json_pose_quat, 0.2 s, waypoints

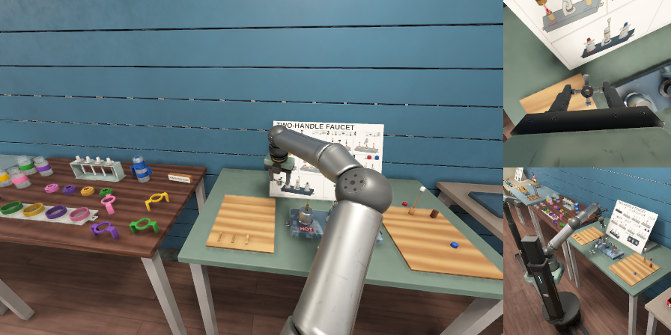R 488 -441 135, 11 -23 -97, -90 -43 0, 60. Base. Camera 4 94 595, 68 -54 -49, -62 -79 0
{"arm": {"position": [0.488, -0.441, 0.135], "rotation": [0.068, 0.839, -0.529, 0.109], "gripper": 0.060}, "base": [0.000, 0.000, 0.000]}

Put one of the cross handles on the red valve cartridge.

{"arm": {"position": [0.435, -0.439, 0.144], "rotation": [0.062, 0.867, -0.481, 0.113], "gripper": 0.050}}
